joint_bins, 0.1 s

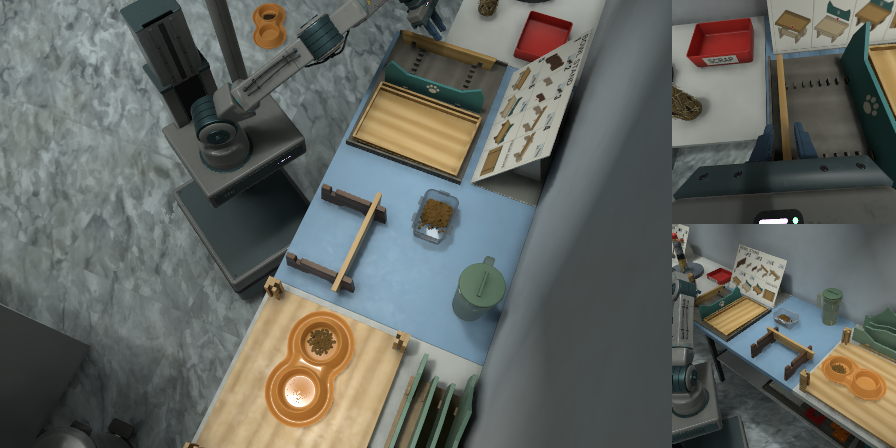R joints -71 56 44 62 -78 72 -88, 168 726 99, 56 33 -76, 51 -86 0, 28. Torso joints 391. Base. Camera 1022 -195 1502, -34 20 -92, 57 82 -4

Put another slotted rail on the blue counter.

128 131 127 126 127 126 127 66 128 128 128 128
